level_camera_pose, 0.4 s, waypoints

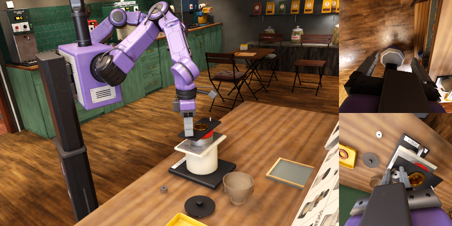R 32 428 875, 0 100 0, 0 0 100, 23. L 44 380 1590, 0 100 0, 53 0 -85, 94. Base. Camera 633, -3 38 93, 100 8 0
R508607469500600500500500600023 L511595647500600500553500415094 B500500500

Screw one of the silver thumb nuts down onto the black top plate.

R508607468500600500557500582037
